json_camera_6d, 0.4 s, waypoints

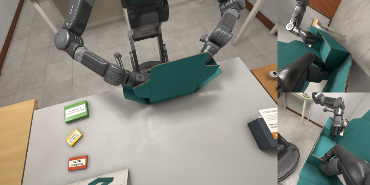R 33 -41 726, 14 32 94, 98 -19 -8, 0, tips 16 40 124, 24 51 126, 5 52 122, -10 33 73, -20 34 66. L 262 -64 708, 12 82 56, 98 -18 5, 0, tips 14 -39 125, 24 -54 126, 6 -53 125, -10 -43 56, -22 -41 51. Base. Camera 1467, -12 -47 -87
{"right": {"position": [0.033, -0.041, 0.726], "rotation": [-0.154, -0.929, 0.337, 0.978, -0.191, -0.078], "gripper": 0.000, "thumb": [0.016, 0.040, 0.124], "index": [0.024, 0.051, 0.126], "middle": [0.005, 0.052, 0.122], "ring": [-0.010, 0.033, 0.073], "little": [-0.020, 0.034, 0.066]}, "left": {"position": [0.262, -0.064, 0.708], "rotation": [-0.137, -0.542, 0.829, 0.983, -0.178, 0.046], "gripper": 0.000, "thumb": [0.014, -0.039, 0.125], "index": [0.024, -0.054, 0.126], "middle": [0.006, -0.053, 0.125], "ring": [-0.010, -0.043, 0.056], "little": [-0.022, -0.041, 0.051]}, "base": [0.000, 0.000, 0.000]}

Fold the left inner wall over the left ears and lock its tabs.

{"right": {"position": [0.032, -0.040, 0.730], "rotation": [-0.153, -0.931, 0.331, 0.979, -0.188, -0.076], "gripper": 0.000, "thumb": [0.026, 0.070, 0.110], "index": [0.019, 0.034, 0.119], "middle": [0.005, 0.034, 0.110], "ring": [-0.009, 0.032, 0.074], "little": [-0.018, 0.034, 0.068]}, "left": {"position": [0.255, -0.091, 0.679], "rotation": [-0.137, -0.549, 0.824, 0.983, -0.179, 0.045], "gripper": 0.008, "thumb": [0.015, -0.033, 0.124], "index": [0.024, -0.061, 0.126], "middle": [0.006, -0.060, 0.125], "ring": [-0.011, -0.042, 0.058], "little": [-0.021, -0.041, 0.052]}, "base": [0.000, 0.000, 0.000]}
